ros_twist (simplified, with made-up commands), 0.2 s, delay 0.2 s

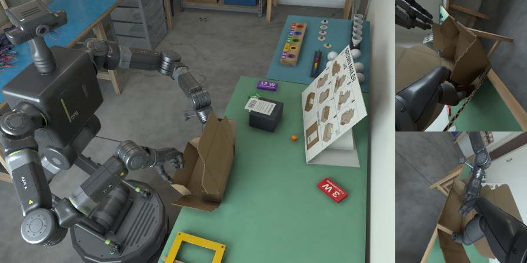R 479 -87 921, 36 -1 -93, 12 99 3, 49, tips 15 15 125, 23 79 126, 7 79 125, -10 40 66, -21 39 60. L 584 123 834, 64 4 -77, -6 100 -1, 0, tips 14 -39 124, 23 -52 124, 6 -51 124, -10 -43 56, -22 -42 51. Base. Camera 873 -703 1825, -30 64 -70, 94 34 -9

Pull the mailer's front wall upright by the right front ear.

right_twist: {linear: {x: -0.017, y: -0.024, z: 0.000}, angular: {x: -0.06, y: -0.06, z: 0.21}}
right_gripper: {position: 0.049}
right_thumb: {thumb_x: 0.000, thumb_y: 0.000, thumb_z: 0.000}
right_index: {index_x: 0.000, index_y: 0.000, index_z: 0.000}
right_middle: {middle_x: 0.000, middle_y: 0.000, middle_z: 0.000}
right_ring: {ring_x: 0.000, ring_y: 0.000, ring_z: 0.000}
right_little: {little_x: 0.000, little_y: 0.000, little_z: 0.000}
left_twist: {linear: {x: -0.001, y: -0.002, z: 0.001}, angular: {x: 0.00, y: 0.00, z: 0.00}}
left_gripper: {position: 0.000}
left_thumb: {thumb_x: 0.000, thumb_y: 0.000, thumb_z: 0.000}
left_index: {index_x: 0.000, index_y: 0.000, index_z: 0.000}
left_middle: {middle_x: 0.000, middle_y: 0.000, middle_z: 0.000}
left_ring: {ring_x: 0.000, ring_y: 0.000, ring_z: 0.000}
left_little: {little_x: 0.000, little_y: 0.000, little_z: 0.000}
cmd_vel: {linear: {x: 0.000, y: 0.000}, angular: {z: 0.00}}
